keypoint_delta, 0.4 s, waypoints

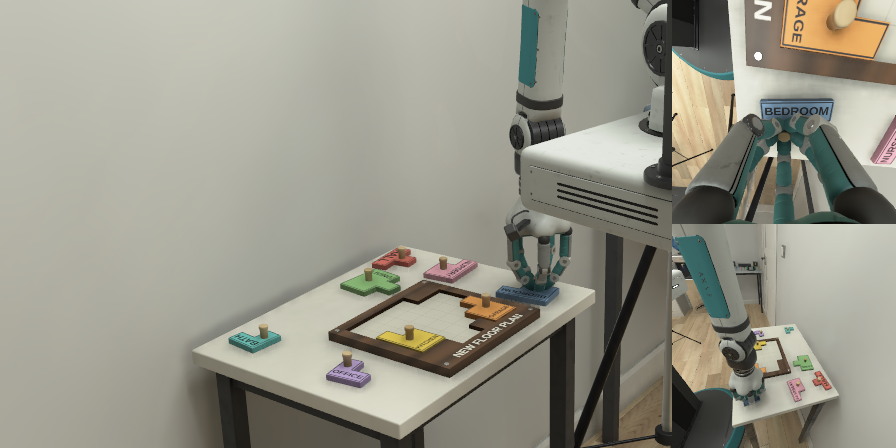R 289 723 1714, 0 100 0, -5 0 100, 9, tips 0 -11 146, 11 -3 146, 8 10 146, -8 11 146, -11 -3 147. Base. Camera 752, -2 33 94, 100 6 0

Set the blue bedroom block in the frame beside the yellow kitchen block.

R499478499500500509501500492t500506497i491503495m495492495r505492495l510503494 B500500500
